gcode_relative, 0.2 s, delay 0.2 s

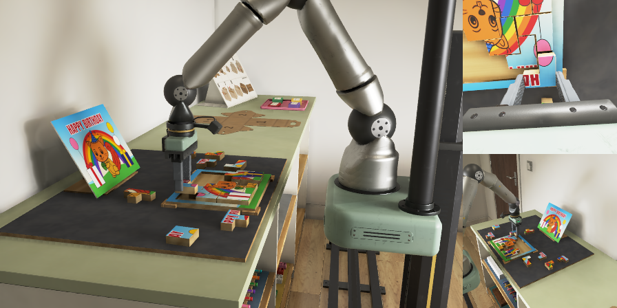R 486 166 859, 0 0 -100, 0 100 0, 50. Camera 124 1250 1242, 21 -94 -26, -98 -22 0

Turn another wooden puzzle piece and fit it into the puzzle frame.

G91 G1 X0.1 Y0.0 Z-5.4 A0.0 B0.0 C0.0 S41.1
